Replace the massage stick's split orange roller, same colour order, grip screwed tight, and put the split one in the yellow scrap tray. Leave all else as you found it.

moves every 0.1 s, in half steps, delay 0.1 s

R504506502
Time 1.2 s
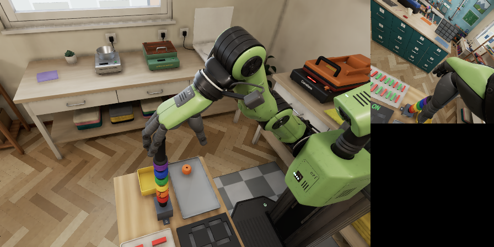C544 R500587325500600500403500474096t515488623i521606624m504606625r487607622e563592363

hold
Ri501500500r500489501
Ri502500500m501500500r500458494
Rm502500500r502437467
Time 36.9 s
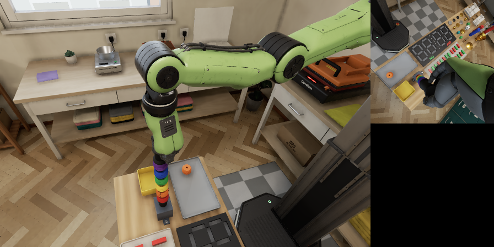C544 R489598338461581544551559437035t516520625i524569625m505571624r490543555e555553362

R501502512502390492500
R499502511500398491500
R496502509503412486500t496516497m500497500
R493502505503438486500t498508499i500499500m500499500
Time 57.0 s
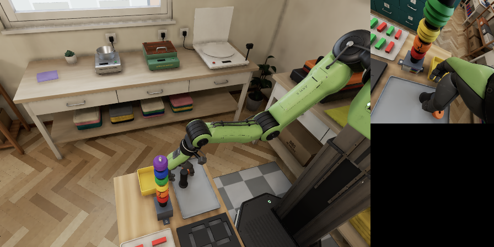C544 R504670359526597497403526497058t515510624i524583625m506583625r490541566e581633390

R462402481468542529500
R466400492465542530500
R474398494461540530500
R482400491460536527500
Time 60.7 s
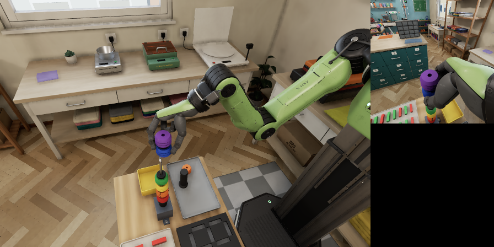C544 R493606341483584448405500530036t515521624i524571625m506571625r490542557e570622380

R598530513500492500500
R595552511501492498500
R576576509501492498500
R551596505
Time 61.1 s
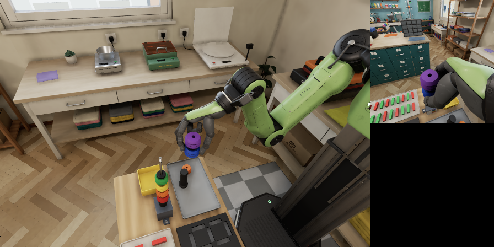C544 R512611344486584447403500526036t515521624i524571625m506571625r490542556e583633382

R530610502
R513616500500498500500
R507616499
R504616500
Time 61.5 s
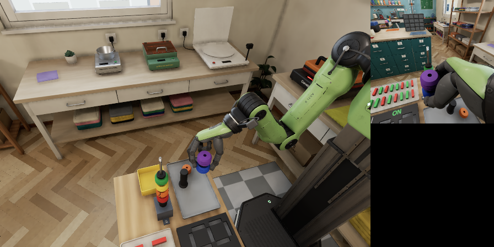C544 R520634345487584447403500523036t515521624i524571625m506571625r490542556e602643388

R503616499
R502610501
R502602501
R501596503
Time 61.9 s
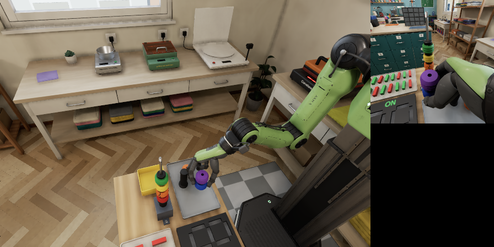C544 R521660344488584447403500523036t515521624i524571625m506571625r490542556e616647394

R499594502
R499594502
R500594500
R500588500
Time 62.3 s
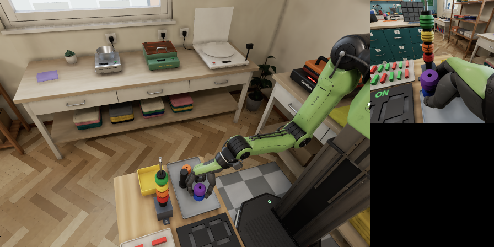C544 R521681344488584447403500523036t515521624i524571625m506571625r490542556e619648395

R499580502
R499562502
R499538502
R499518502t500507499i500497499m500497499
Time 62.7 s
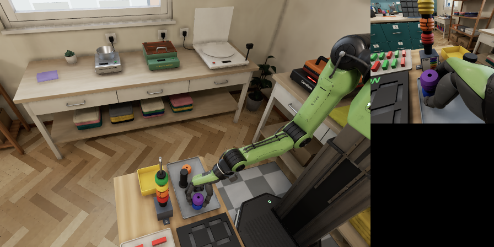C544 R521695344488584447403500523036t515521624i524571625m506571625r490542556e618648395

Rt500501500i500499500m500499500
Rt500499500i500502500m500502500
R500504500t500497500i500503500m500503500
Rt500497500i500504500m500504500
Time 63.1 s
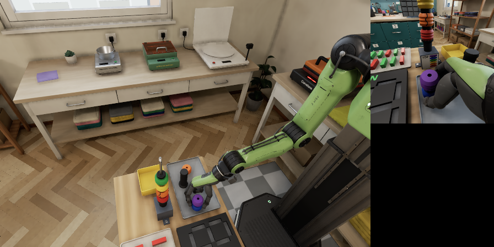C544 R521697344487584447403500523040t515519624i524574625m506573625r490542556e618648395

Rt500494500i500506500m500507500r500499502
Rt500496500i500505500r500499505
Rr500499505
Rr500499506
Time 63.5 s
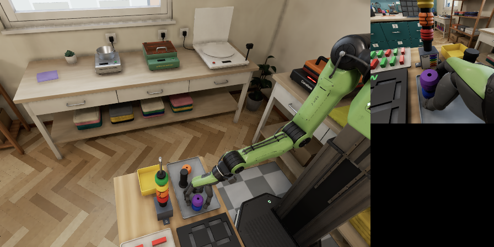C544 R521697345487584447403500523051t515514624i524579625m507580625r490541560e618648395

Rr500499505
hold
hold
R502478510500502500500t500497500i500504500m500503500
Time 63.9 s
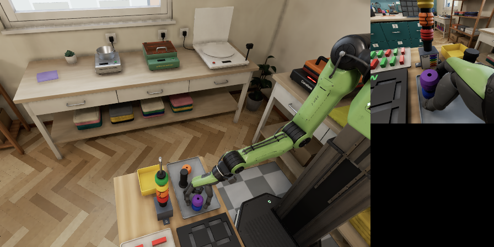C544 R521697344487584447403500523052t515514624i524580625m507580625r490540565e618648395

R505450521500504500500
R506422523500504500500t500497500
R505406521500504500500
R496398516500504500500
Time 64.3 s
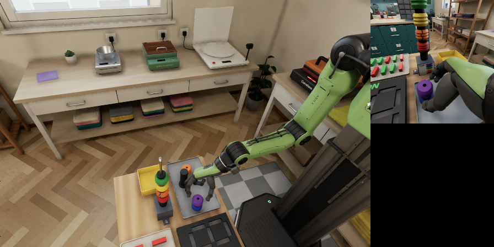C544 R522684349486584447403500525058t515511624i524583625m507583625r490540566e620648398

R484398510500506500500
R460408509498508499500
R437422509498512499500
R420436509497514501500
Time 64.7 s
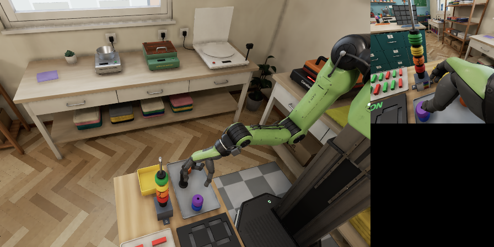C544 R516663351483583447405500531058t515510624i524583625m507583625r490540566e614647399

R411448509497514501500
R415458500499510502500
R424468487499504502500t500503500i500497500m500497500
R442484469499498502500t500506500m500498500
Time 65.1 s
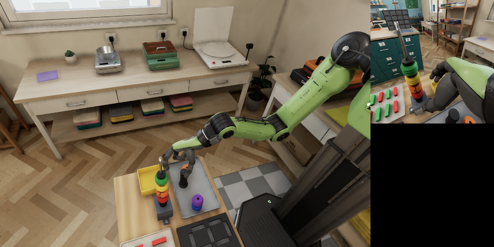C544 R498652352478582447408500538058t515510624i524583625m507583625r490540566e596642397

R458498455499494502500t500503500m500498500
R471506450500490500500t500505500i500498500m500498500
R482510455500490500500t500503500i500496500m500496500
R491508473t500504500i500495500m500495500
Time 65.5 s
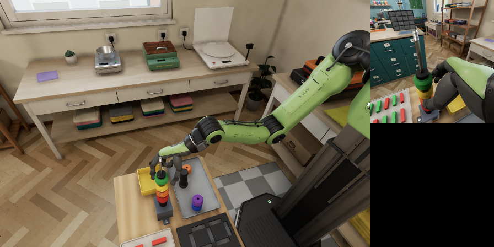C544 R489651342481582446406500533049t515516624i524580625m507580625r490540566e587637389

R496504489t500504500i500495500m500495500
Ri500495500m500495500
R500502500t500504500i500495500m500495500
Ri500495500m500495500
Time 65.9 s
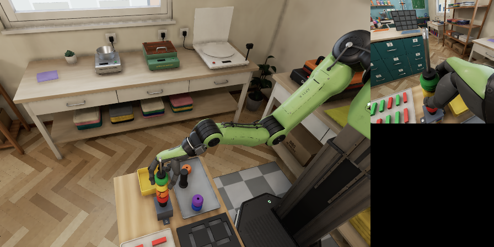C544 R488651340482582446405500532038t515520624i524573625m506573625r490540566e586636387

Rt500501500i500499500m500499500
Rt500507499i499498500m500498499r500500499
Rt501513497i499495499m500495498r500500497
R500500500t501515497i499494499m500494498
R500478500t501515497i499492498m499492498r500500497
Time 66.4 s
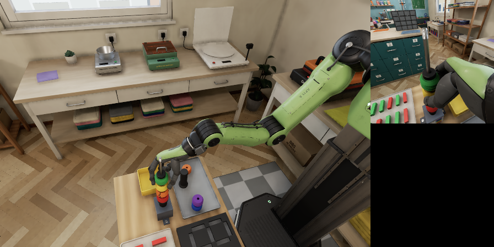C544 R488651340482582446405500532036t516521624i524572626m507572625r490540564e586636387

R500452500r500500497
R501432498502500501500m500492498
R501422498503498499500r500500497
R498416499
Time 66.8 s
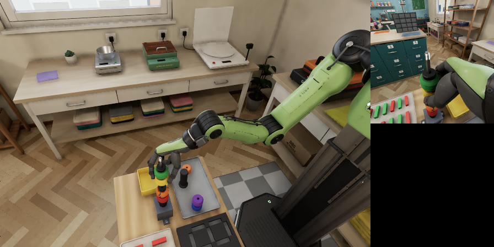C544 R488640340482582446405500532036t515521624i524572625m506572625r490540560e584634386

R500416500r500501497
R501418498503500499500
R501418498
R501418498t500515497r500501499
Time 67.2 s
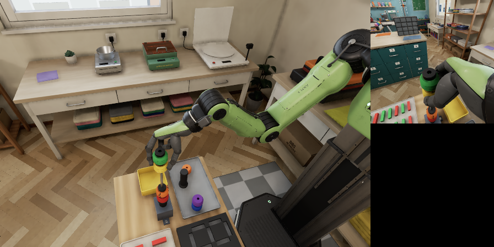C544 R488622340483583447405500531036t515521624i524571625m506572625r490541557e576628383

R503422499503498499500
R510440503
R523460507500500500500
R546484516
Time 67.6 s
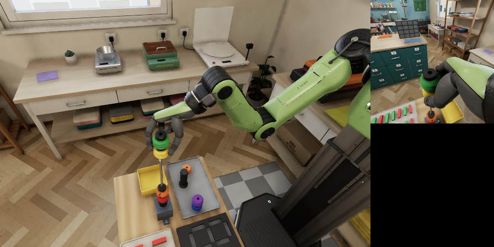C544 R490607341483584448405500531036t515521624i524571625m506572625r490542556e569621380

R566502524
R583518530
R591528532
R590546531
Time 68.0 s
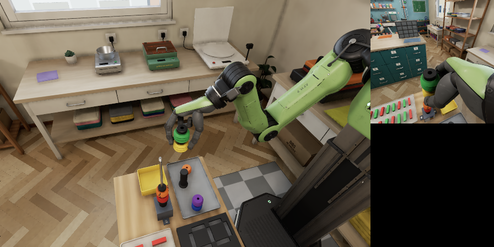C544 R505607346482584448405499531036t515521624i524571625m506572625r490542556e575627383

R580566528
R563584522
R550594516
R537600511
